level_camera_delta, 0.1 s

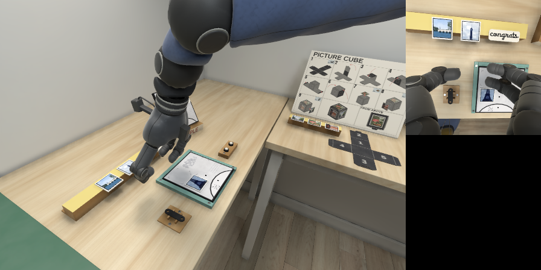R -85 341 403, -20 97 17, 48 -6 88, 47, tips 0 -36 159, 15 34 160, -15 34 160. Base. Camera 415, 4 52 85, 100 -7 0

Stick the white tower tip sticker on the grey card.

R464498508508500510500t500500500i500500500m500500500 B500500500
